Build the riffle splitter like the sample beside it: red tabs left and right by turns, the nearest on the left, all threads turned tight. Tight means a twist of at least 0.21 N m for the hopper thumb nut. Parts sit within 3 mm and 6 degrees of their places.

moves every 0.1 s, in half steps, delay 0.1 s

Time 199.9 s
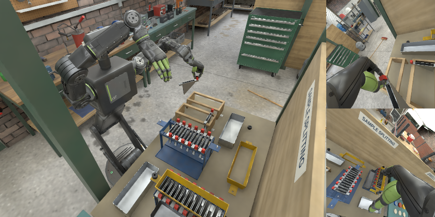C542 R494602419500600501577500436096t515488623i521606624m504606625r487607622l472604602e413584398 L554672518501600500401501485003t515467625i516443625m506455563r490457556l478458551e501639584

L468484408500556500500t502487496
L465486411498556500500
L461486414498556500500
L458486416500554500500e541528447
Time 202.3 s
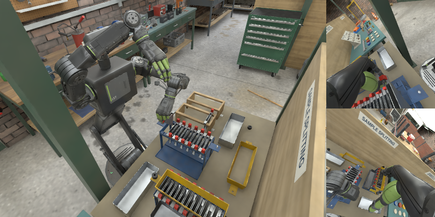C542 R494602418500600501577500436096t515488623i521606624m504606625r487607622l472604602e413584399 L494685428500600500555500584003t515467625i516443626m506455563r490457556l478458551e526675509

L500536500
L498518498500500500500
L498506498
L498500500
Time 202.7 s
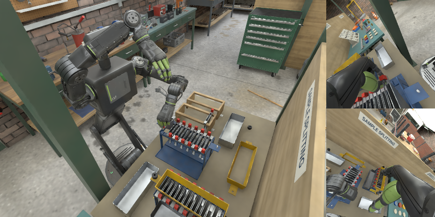C542 R494602419500600501577500436096t515488623i521606624m504606625r487607622l472604602e413584399 L495695428500600499555501584003t515467625i516443626m506455563r490457556l478458551e524680512

hold
hold
hold
L504506497t502487496i501509497
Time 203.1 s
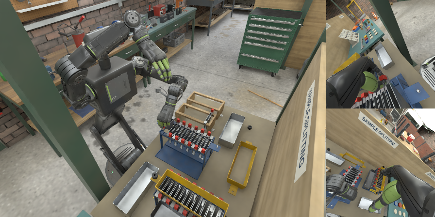C542 R494602418500600501577500436096t515488623i521606624m504606625r487607622l472604602e413584399 L495695428500600499555501584003t515467625i516443626m506455563r490457556l478458551e524680513

L509514494502502502500
L505518495
L500516498
hold
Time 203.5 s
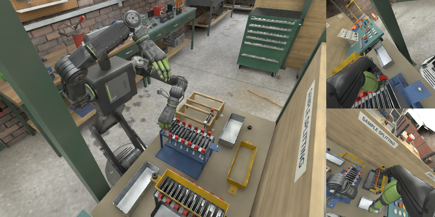C542 R494602418500600501577500436096t515488623i521606624m504606625r487607622l472604602e413584399 L496698427499600500556500583003t516467625i516443626m506455563r490457556l478458551e524681512

hold
hold
L498498500
hold
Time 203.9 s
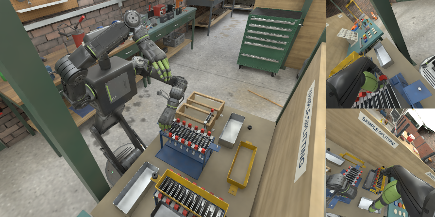C542 R494602418500600501577500436096t515488623i521606624m504606625r487607622l472604602e413584399 L496699427499600500556500583003t516467625i516443626m506455563r490457556l478458551e524682513

hold
hold
L498500500
L498504498500502500500
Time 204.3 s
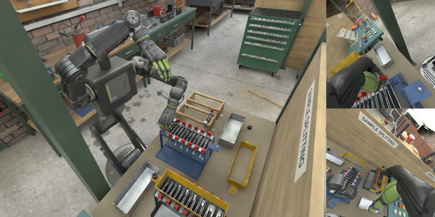C542 R494602418500600501577500436096t515488623i521606624m504606625r487607622l472604602e413584399 L497700427499600500556500583003t516467625i516443626m506455563r490457556l478458551e524682513

L498506498
L496508501
L498510500
L498512500
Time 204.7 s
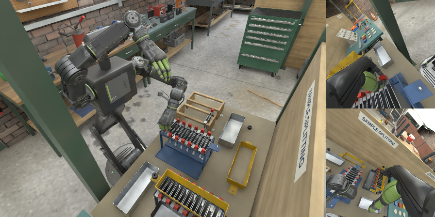C542 R494602418500600501577500436096t515488623i521606624m504606625r487607622l472604602e413584399 L497701427499600500556501583003t516467625i516443626m506455563r490457556l478458551e523683513

L498516500
L498520500
L498516500
L496508501
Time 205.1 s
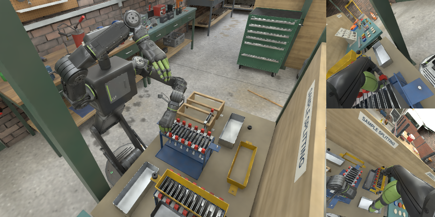C542 R494602418500600501577500436096t515488623i521606624m504606625r487607622l472604602e413584399 L497705427499600500556500583003t516467625i516443626m506455563r490457556l478458551e522684514

L496502501
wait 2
Lt501491497i501507498
Lt500497499i500503499
Lt500501500i500499500
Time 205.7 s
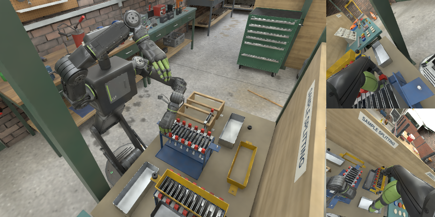C542 R494602418500600501577500436096t515488623i521606624m504606625r487607622l472604602e413584399 L497707427499600500556500583003t516467624i516442626m506455563r490457556l478458551e522685514

L498494500t500503500i500497500
L498472500t500505500i499495500
L500448502t500508500i499490499m500502503r500502503l500501504
L521438516t499505500i499493499m500501504r500501503l500501503
L545442534m500501508r500502507l501502506
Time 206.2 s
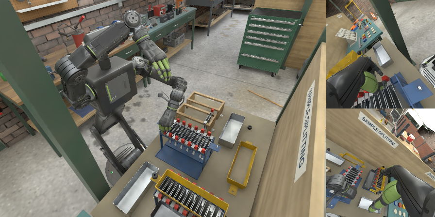C542 R494602418500600501577500436096t515488623i521606624m504606625r487607622l472604602e413584399 L497701427499600500556500583011t516472624i515437626m506455563r490457556l478459551e523683513

L569470554r500501503l500501503
L586496567t500499500m500500504r500500502
L593508574m500500502r500500502l500500502
L595508572m500500502
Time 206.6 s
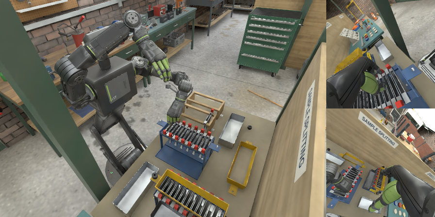C542 R494602418500600501577500436096t515488623i521606624m504606625r487607622l472604602e413584399 L511695438499600500556500583015t515474624i515432625m507457571r490459562l478460556e526678524

L593508570
L593508570500498498500m500500502r500500502l501500502
L591508570m500500502
L593508570e500478533
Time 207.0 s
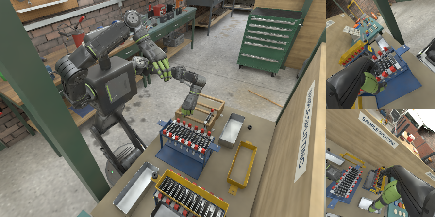C542 R494602419500600501577500436096t515488623i521606624m504606625r487607622l472604602e413584399 L533697454499600499556501583014t515473624i515432625m507457572r490459564l478461558e525675537

L593508570r500501501
L593506570
L593506570r500501501
L593508570
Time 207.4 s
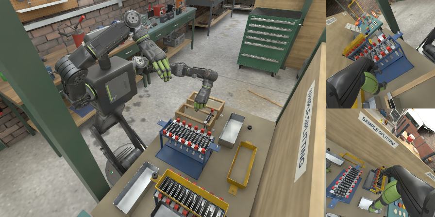C542 R494602419500600501577500436096t515488623i521606624m504606625r487607622l472604602e413584398 L554699470499600499556501583014t515473624i515432625m507457574r490460566l479461559e525671543

L590508568
L588514567
L576542557501500496500
L559570544
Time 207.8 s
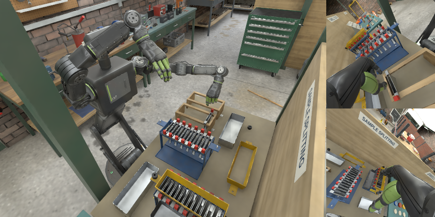C542 R494602419500600501577500436096t515488623i521606624m504606625r487607622l472604602e413584398 L575702485499600499555501583014t515473624i515432625m507457574r490460566l479461559e528667538

L531582525502500498500
L507580507
L498566498
L495544497
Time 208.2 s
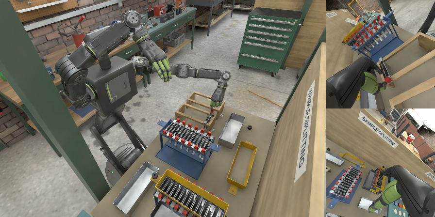C542 R494602418500600501577500436096t515488623i521606624m504606625r487607622l472604602e413584398 L583719492500600499555501583014t515473624i515432625m507457574r490460566l479461559e529668529

L496524499
L496510501
L496502501
hold
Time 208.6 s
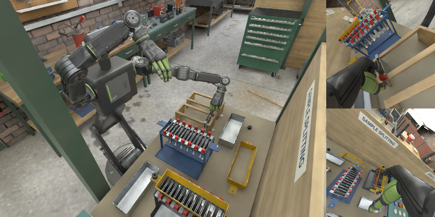C542 R494602418500600501577500436096t515488623i521606624m504606625r487607622l472604602e413584398 L584726492500600499555500583014t515473624i515432625m507457574r490460566l479461559e529669526

hold
hold
hold
L494496499
hold
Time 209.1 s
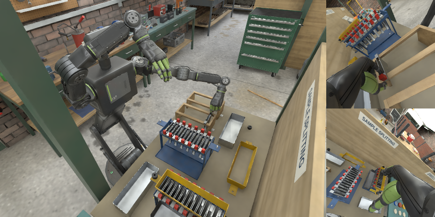C542 R494602418500600501577500436096t515488623i521606624m504606625r487607622l472604602e413584398 L584726492500600500555500583014t515473624i515432625m507457574r490460566l479461559e529669526

L494496499
hold
hold
Lt500495500i500504500
hold
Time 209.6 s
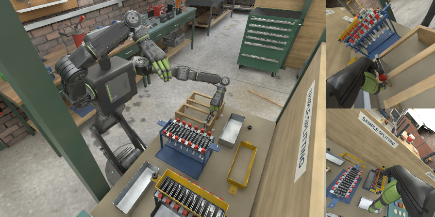C542 R494602419500600501577500436096t515488623i521606624m504606625r487607622l472604602e413584398 L583726491500600500555500583014t515473624i515432625m507457574r490460566l479461559e529670527

Lt500495500
Lt500496500i501504500
Lt500496500
Lt500501500i501504500
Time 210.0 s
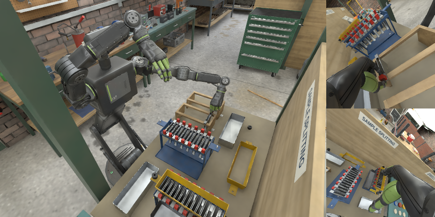C542 R494602419500600501577500436096t515488623i521606624m504606625r487607622l472604602e413584398 L583726491500600500555500583007t515468625i515436625m507457574r490460566l479461559e529670527

Lt500501500i500504500
Lt500502500
Lt500499500i499500500
Lt500494499i500503499m500500499r500500499l500500499
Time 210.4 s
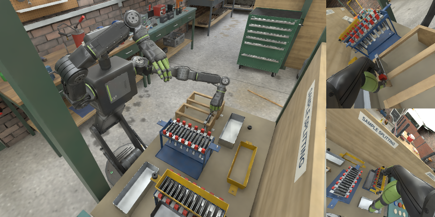C542 R494602418500600501577500436096t515488623i521606624m504606625r487607622l472604602e413584398 L583726491500600500555500583005t515468625i516440625m507457574r490460566l479461559e529670527

Lt501489497i502508497m500500497r500500497l500500497
Lt501489497i502509497
Lm500500497r500500497
Lm500500497r500500497l501499498
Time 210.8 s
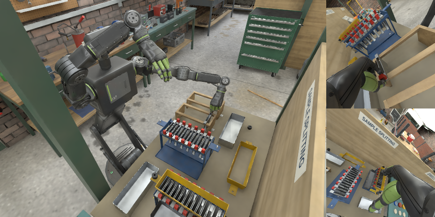C542 R494602419500600501577500436096t515488623i521606624m504606625r487607622l472604602e413584398 L583726491500600500555500583002t515465624i516441625m507457571r490460563l479460557e529670527

Lm500500497l501499498
Lm500500497r500500497l501499498
Lm500500497r500500497l500500498
L496492501
